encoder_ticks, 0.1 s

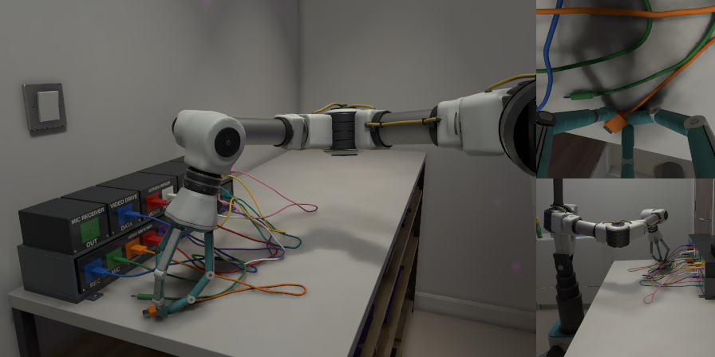R joints 87 32 -78 96 -103 77 89, 601 24 11, 22 26 -94, -88 46 -8, 12, tips 0 -18 199, 5 5 196, -8 8 198. Torso joints 247. Base. Camera 199 548 393, 37 -89 -25, -93 -38 -1
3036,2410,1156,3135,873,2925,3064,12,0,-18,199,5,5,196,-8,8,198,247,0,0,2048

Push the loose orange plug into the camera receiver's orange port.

3053,2419,1169,3141,894,2944,3060,0,0,-4,194,-2,-1,193,4,-2,192,247,0,0,2048
